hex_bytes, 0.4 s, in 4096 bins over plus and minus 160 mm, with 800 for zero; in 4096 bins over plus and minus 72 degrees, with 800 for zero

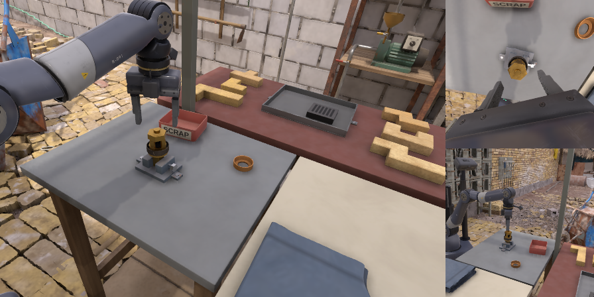R -131 342 594, 0 100 0, 100 0 0, 76. Base. Camera 500, 5 57 82, 100 -8 0

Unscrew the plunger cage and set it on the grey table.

82D7EB8638007FE7F961F800800800
